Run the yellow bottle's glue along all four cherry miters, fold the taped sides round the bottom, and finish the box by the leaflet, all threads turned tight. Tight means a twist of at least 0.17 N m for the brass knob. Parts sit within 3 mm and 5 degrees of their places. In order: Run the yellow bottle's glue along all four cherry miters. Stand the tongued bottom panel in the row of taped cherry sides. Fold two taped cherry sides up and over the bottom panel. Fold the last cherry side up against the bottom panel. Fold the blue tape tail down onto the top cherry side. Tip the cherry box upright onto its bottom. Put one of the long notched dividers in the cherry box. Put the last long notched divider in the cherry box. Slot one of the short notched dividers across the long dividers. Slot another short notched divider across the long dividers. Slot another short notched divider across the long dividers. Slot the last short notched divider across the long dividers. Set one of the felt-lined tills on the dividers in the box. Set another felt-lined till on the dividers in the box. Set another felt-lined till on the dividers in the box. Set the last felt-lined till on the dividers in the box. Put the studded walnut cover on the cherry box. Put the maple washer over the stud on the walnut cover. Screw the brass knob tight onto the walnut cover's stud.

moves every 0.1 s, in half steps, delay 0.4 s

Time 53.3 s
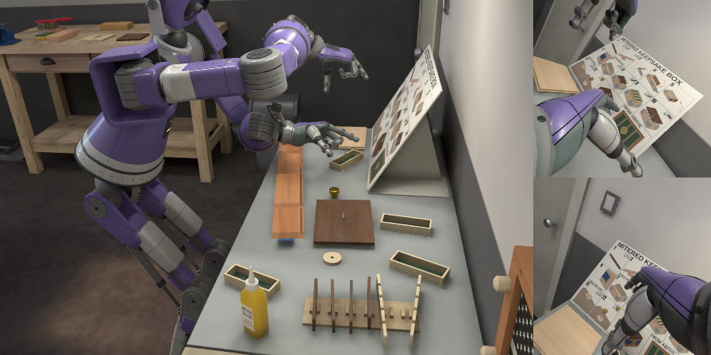C527 R549610601522597510597478499072t515488623i515605624m506544574r490540566e494575522 L541634551570528434432498426072t515512623i515395624m507456575r490460566e478652630

R488518494495510509500
R496510495497506505500
hold
hold
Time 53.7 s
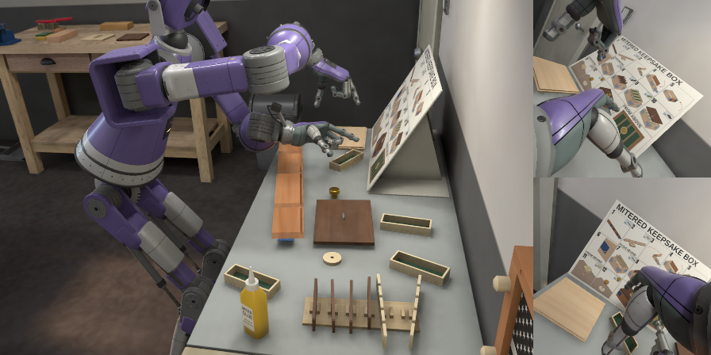C527 R543622597503600501598497481072t515488623i515605624m506544574r490540566e495575529 L541634551570528434432498427072t515512623i515395624m507456575r490460566e478652630

hold
hold
L498506535514506503500t500496501i500511502
L496514572529514506500t500491501i500516502e512502582
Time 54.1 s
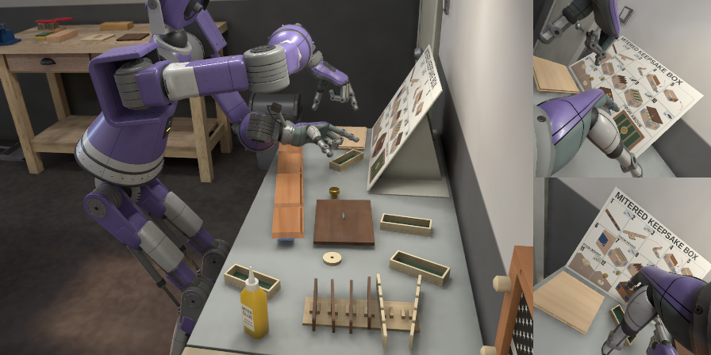C527 R542624597501600500598499478072t515488623i515605624m506544574r490540566e496575529 L541634551570528434432498427072t515512623i515395624m507456575r490460566e478652630

L496516590535518507500t500489501i500517501e514494604
R499500502 L494516589535518507500t500487500i500512500e514484604
L495514588535516507500t500488500i500512500e510474604
L495516585535516507500t500487500i500513500e507468600
L498514587535516507500t500487500i500512500e505460599
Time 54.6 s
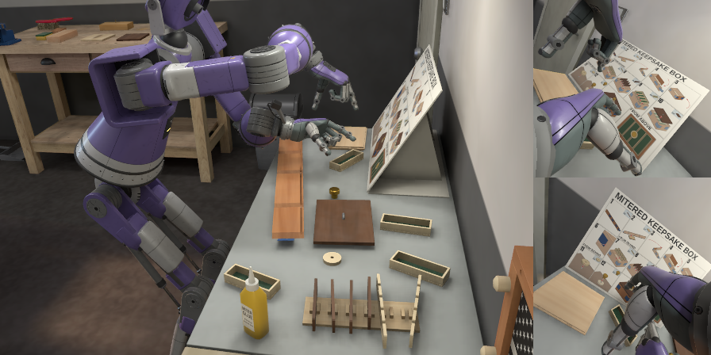C527 R542624597501600500598499478072t515488623i515605624m506544574r490540566e496575529 L540637560565538434428505431059t515506624i515407626m507456575r490460566e478652638

L501512586535516507500t500488500i500510500e503452598
L504508583534518508500t500490500i500505500e503442594
L508504585536518509500t500491500i500504500e502432593
L512500590533518510500t500499500i500504500e499422594
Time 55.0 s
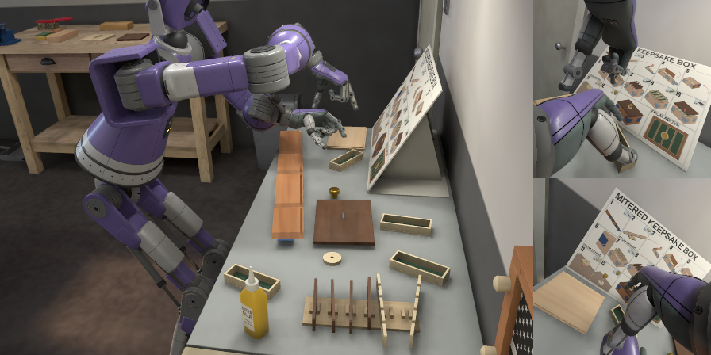C527 R542624597501600500598499478072t515488623i515605624m506544574r490540566e496575529 L539640579555558439419517444037t515491624i515423625m507456575r490460566e480647660

Rt473501501 L518496592530516511500t500496499i501509498m500500497r500500498e493412593
Rt462501503 L522494597529518513500t500498500i499500500m499500500r501500500e485402596
Rt450502505 L527490597525520513500t500496500i500501500e477394594
Rt475504501 L521494590525524517500t500493499i500504499m500500499r500500499
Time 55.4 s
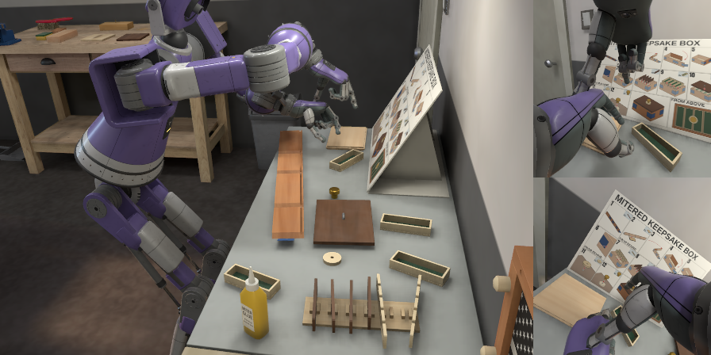C527 R542623599501600501597499477073t542487621i515605624m506544574r490540566e496575531 L538644596544575451412526460021t515479624i515430625m507456575r490460566e481636679

Rt500501500 L521502585528522516500t499500500i500499500m500500501r500500501
Rt508499501 L523506582529522517500t500501500i500496500
L527506579529522517500m500500501r500500501
L531506575528522516500
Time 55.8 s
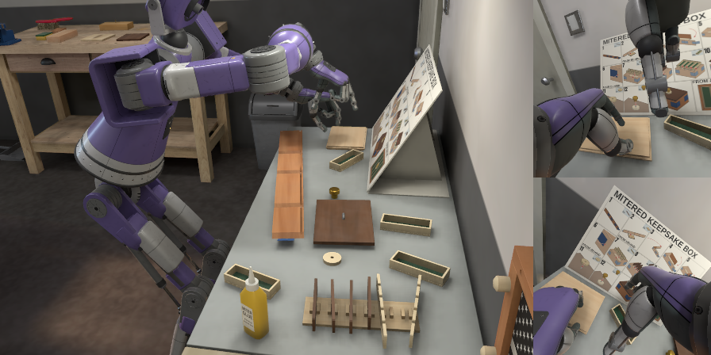C527 R542624597501600500597499477072t507488622i515605624m506544574r490540566e496575530 L542644618532589468406526479015t515475624i515434625m506456574r491460565e477615699

L538502567528522516500
L550498544525524517500
L560498519520526517500
L554514505516522513500
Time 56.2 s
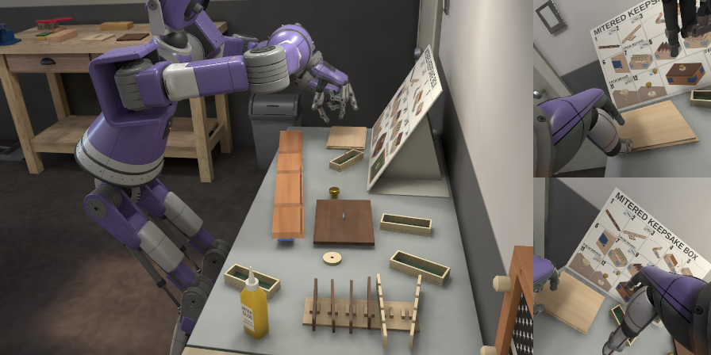C527 R542624597501600500598499478072t514488623i515605624m506544574r490540566e496575529 L546645633518597483402518497017t515476624i516431625m506456574r490460566e474603705

R503506499t501508502i500492502 L538532500512516508500
R513538500t501513502i500487502 L519526498504508505500
R527576500t500516501i499484501 L504510500502504501500
R534594500t500512500i500488500e504548509
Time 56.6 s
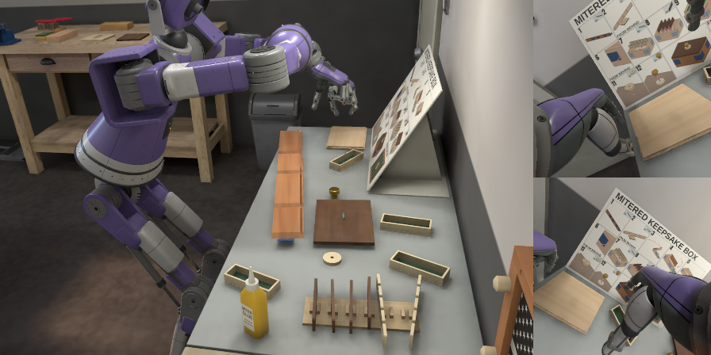C527 R542624597501600500598499478072t515487623i515605624m506544574r490540566e496575529 L556645642504600496401505516017t515476624i516430625m506456574r490460566e477602704

R531594496t500510500i500490500e503546511
R520576497t500511500i500489500e501538507 L500500500
R509556500t500513500i500489500
R502530501t500511500i500489500
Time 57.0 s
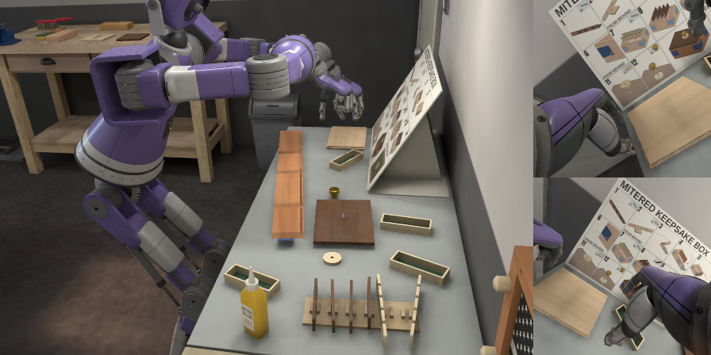C527 R546634597501600499598499478051t515502625i515590626m506544574r490540566e496580530 L559649642501600500402501522018t515476624i516430625m506456574r490460566e481605700

Rt500509500i500495500
Rt500508500i500494500
Rt500501499i500494499
Rt501515496i502479495m500500498r500500498
